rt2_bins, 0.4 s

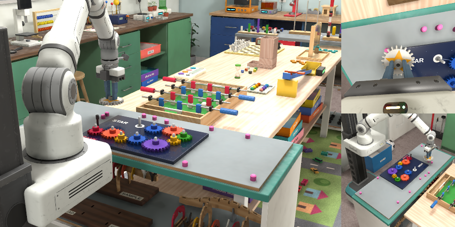R 646 259 111, 0 1 -100, -5 -100 -1, 23. Base. Camera -703 -770 637, 82 46 -34, 49 -87 0

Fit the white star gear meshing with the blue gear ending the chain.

0 110 55 127 127 128 123 255 128 128 128
